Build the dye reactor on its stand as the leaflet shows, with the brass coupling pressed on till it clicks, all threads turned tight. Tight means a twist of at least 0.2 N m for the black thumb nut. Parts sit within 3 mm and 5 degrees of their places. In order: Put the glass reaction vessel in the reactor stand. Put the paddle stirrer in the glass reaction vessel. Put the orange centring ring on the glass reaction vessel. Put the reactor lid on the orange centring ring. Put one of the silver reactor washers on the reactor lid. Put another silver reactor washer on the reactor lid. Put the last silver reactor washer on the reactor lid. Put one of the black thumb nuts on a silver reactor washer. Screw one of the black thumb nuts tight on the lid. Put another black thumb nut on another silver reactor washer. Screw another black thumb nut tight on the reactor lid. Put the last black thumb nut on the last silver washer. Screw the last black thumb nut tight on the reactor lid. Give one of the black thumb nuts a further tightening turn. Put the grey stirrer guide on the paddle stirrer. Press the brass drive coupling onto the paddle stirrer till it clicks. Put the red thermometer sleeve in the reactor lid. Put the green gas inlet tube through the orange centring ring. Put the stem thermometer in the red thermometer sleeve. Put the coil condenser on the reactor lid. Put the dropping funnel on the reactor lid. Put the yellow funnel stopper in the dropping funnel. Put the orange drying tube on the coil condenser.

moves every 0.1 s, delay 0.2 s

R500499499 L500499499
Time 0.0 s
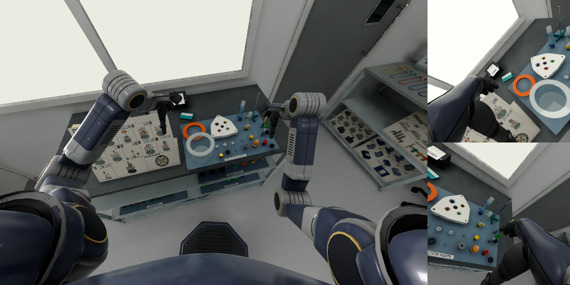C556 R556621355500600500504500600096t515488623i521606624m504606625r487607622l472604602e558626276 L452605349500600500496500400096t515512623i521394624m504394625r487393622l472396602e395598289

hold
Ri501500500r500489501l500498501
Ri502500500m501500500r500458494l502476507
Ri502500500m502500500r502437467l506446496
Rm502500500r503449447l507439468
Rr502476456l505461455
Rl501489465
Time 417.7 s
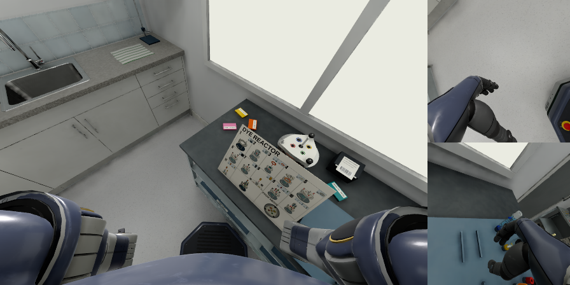C555 R649655221500600501600500502037t515521624i524572625m507574625r490540566l479539559e562633252 L379746237542581460571443459096t515512623i521394624m504394625r487393622l472396602e427633246

R511505446500509499500
R511505446500509499500
R510505446499509500500
R510505447499509500500
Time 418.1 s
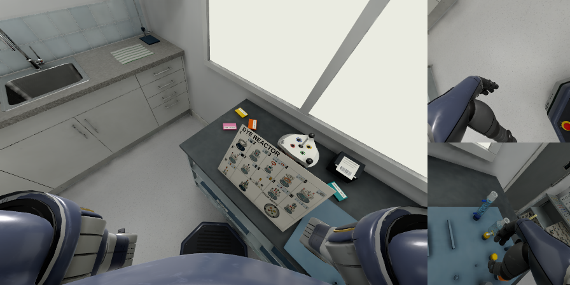C555 R653657197500600501599500489037t515521624i524572625m507574625r490540566l479539559e578628250 L379746237542581460571443459096t515512623i521394624m504394625r487393622l472396602e426633246

R511506447499509500500
R511508448499509500500
R510513449499510500500
R508524455499511499500e521482479
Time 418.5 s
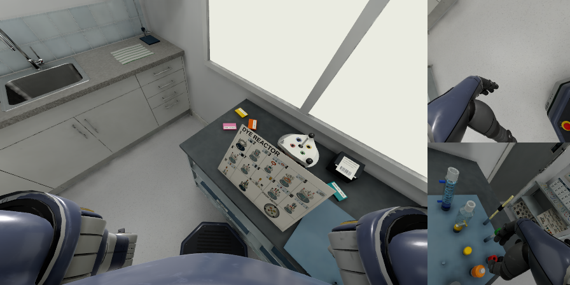C555 R658660174499600501597501476037t515521624i524572625m507574625r490540566l479539559e592621240 L379746237542581460571443459096t515512623i521394624m504394625r487393622l472396602e426633246

R507534463499512499500e515485482
R506540476499511500500e505493485
R503540487499509500500e499499489
R501532496499506499500e500499496
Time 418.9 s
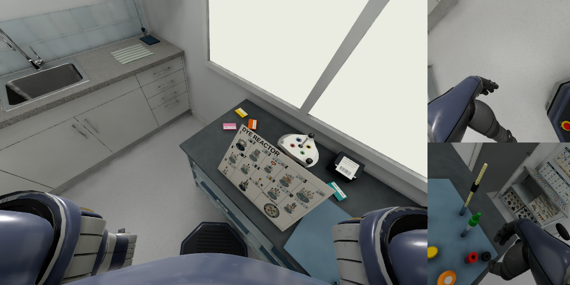C555 R661674158500600501592501460037t515521624i524572625m507574625r490540566l479539559e598615231 L378746237542581460571443459096t515512623i521394624m504394625r487393622l472396602e426633246

R500521500499504500500e502498500
R500510501499502500500e502498502
R499503501
hold
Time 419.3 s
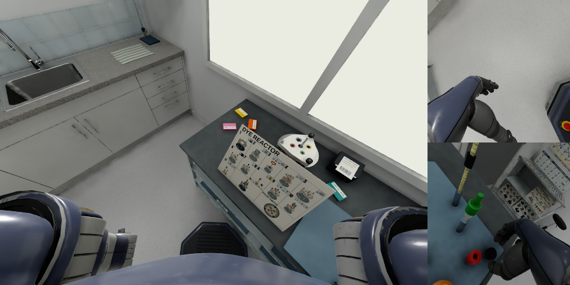C555 R661684156500600500589500454037t515521624i524572625m507574625r490540566l479539559e599614229 L378746237542581460571443459096t515512623i521394624m504394625r487393622l472396602e426633246

hold
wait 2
R500500501
R500500502
hold
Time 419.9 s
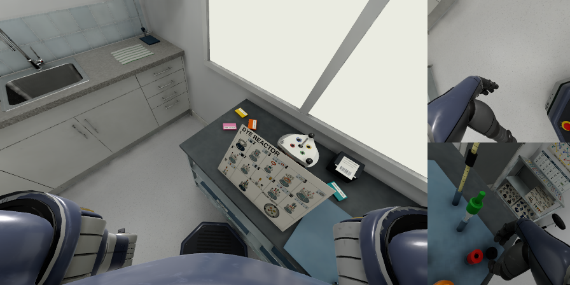C555 R661684156500600500589500454037t515521624i524572625m507574625r490540566l479539559e599614230 L379746237542581460571443459096t515512623i521394624m504394625r487393622l472396602e426633246

hold
hold
R499506499e504496498
R499511499e507492497
R499511499e510489497
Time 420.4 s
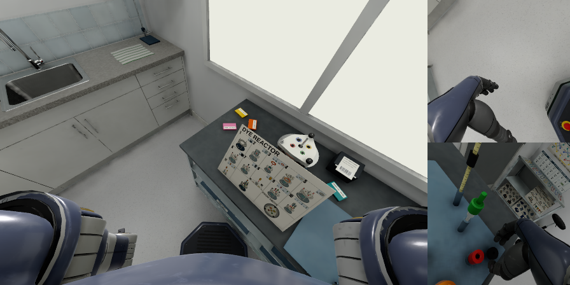C555 R661684157500600500589500454037t515521624i524572625m507574625r490540566l479539559e599614230 L379746237542581460571443459096t515512623i521394624m504394625r487393622l472396602e426633246

R500508500e511488498
R501505501e507492499
R500501501
hold
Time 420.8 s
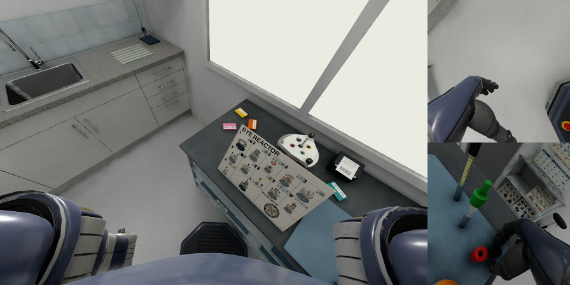C555 R661689156500600500589500454037t515521624i524572625m507574625r490540566l479539559e603609229 L378746237542581460571443459096t515512623i521394624m504394625r487393622l472396602e426633246

hold
Rt500503500i500497500m500496500
R500500500t500504500i500496500m500495500
Rt500504500i500496500m500495500
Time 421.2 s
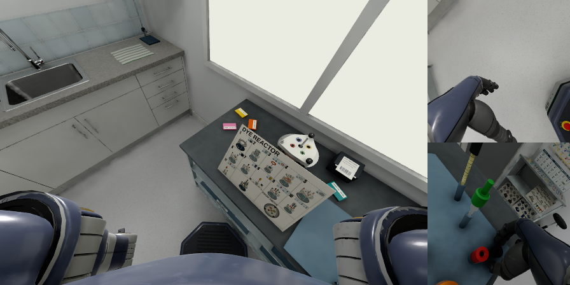C555 R661689156500600500589500454036t515521624i524572625m507573625r490540566l479539559e603609229 L379746237542581460571443459096t515512623i521394624m504394625r487393622l472396602e426633246

Rt500504500i500496500m500495500
Rt500503500i500496500m500495500
Rt500503500i500496500m500495500
Rt500504500i500496500m500495500
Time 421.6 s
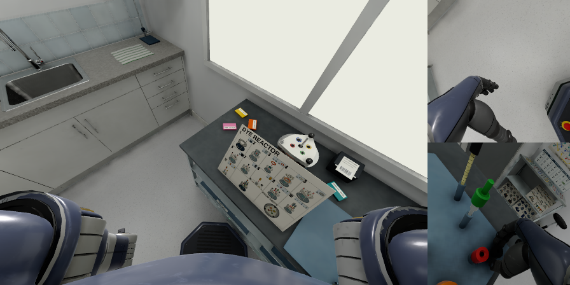C555 R661689156500600500589500454024t515526624i524566625m507565625r490540566l479539559e603609228 L379746237542581460571443459096t515512623i521394624m504394625r487393622l472396602e426633246

Ri500496500m500498500
Rt500499500i500496500m500500499
Ri500498500m500500499
Rt500507498m500495498
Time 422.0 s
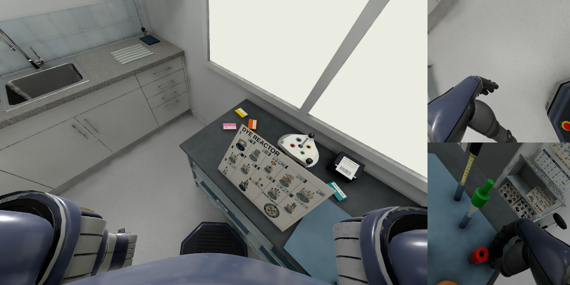C555 R661689156500600500589500454021t515527625i524563625m507564626r490540566l479539559e603609228 L379746237542581460571443459096t515512623i521394624m504394625r487393622l472396602e426633246

Rt501515496i499496498m499493498r500500497l500500498
R499498500t501512498i499498499m499495499l501500497
R499491500t501512497i499496498m499494498r500500497
R500484500m500493497r500500497l501501497
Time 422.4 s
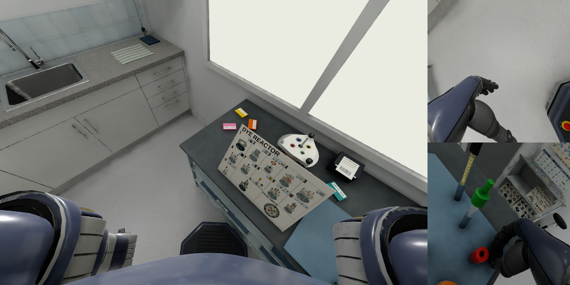C555 R661689156500600500589500454019t516529624i523562625m506563625r490540564l479539558e603609229 L378746237542581460571443459096t515512623i521394624m504394625r487393622l472396602e426633246

R500482501i499494498m500492497r500500497
R499485500t500511497l500500498
R500491500i500495499r500501497l500500498
hold
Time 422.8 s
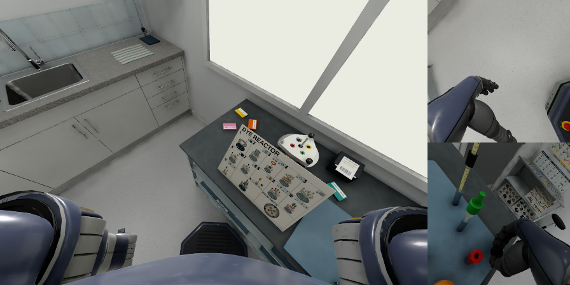C555 R661682156500600500589500454019t516529624i523562625m506563625r490540560l479539555e604609232 L379746237542581460571443459096t515512623i521394624m504394625r487393622l472396602e426633246

Rt500512497r500501497l500501498
R499500500
Ri499496499r500501498l500501498
Rt500513497
R499494501500498500500m500492497r500501499l500501499
